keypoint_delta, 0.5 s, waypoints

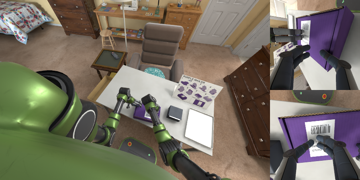R 154 882 318, -4 100 2, -97 -4 26, 6, tips 0 -11 144, 12 12 147, -12 12 146. L 39 869 380, 74 64 -20, -62 77 17, 25, tips 0 21 145, 12 -21 147, -12 -21 147. Base. Camera 1690, 0 84 54, 100 0 0

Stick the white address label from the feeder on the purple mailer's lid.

R491504467504500496495499499t500495502i500500500m500500501 L500506500485518503514481495t500524502i500500500m500500500 B500500500
